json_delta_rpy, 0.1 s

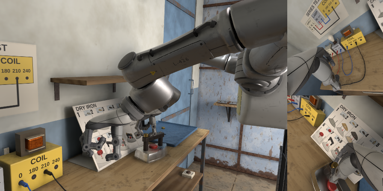R 524 69 117, -1 1 -100, 99 15 -1, 10, tips 17 32 122, 18 69 124, 7 47 80, -11 43 71. L 455 552 210, 13 11 -99, -94 -29 -16, 19, tips 16 -26 122, 17 -75 123, 6 -47 80, -11 -43 71. Base. Camera 138 998 448, 40 -91 -13, -91 -40 3

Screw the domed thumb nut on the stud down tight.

{"right": {"position": {"x": -0.3, "y": 0.4, "z": 0.2}, "rotation": {"roll": 0.0, "pitch": -0.1, "yaw": -10.3}, "grip": 0.00, "thumb": {"thumb_x": -0.3, "thumb_y": 1.3, "thumb_z": 0.1}}}
